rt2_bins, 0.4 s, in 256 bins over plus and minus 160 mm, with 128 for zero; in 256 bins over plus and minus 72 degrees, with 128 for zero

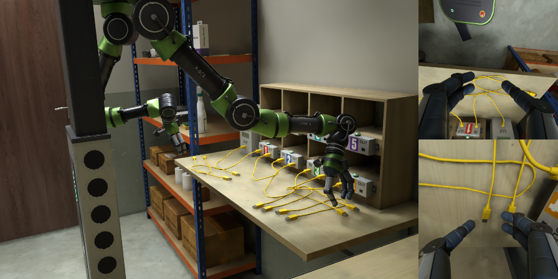R 596 -440 915, 12 -15 -98, 97 22 8, 45, tips 0 -32 145, 12 31 146, -12 31 146. L 284 218 977, 27 0 -96, 0 100 0, 46, tips 0 32 145, 12 -32 146, -12 -31 146. Base. Camera -244 -1295 1402, 40 89 -23, 91 -42 -5

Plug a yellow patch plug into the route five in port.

0 129 128 115 128 129 128 182 128 131 128 128 124 128 128 125 128 128 128 128 128 128 128 161 128 128 128 128 128 128 128 128 128 128 128 128
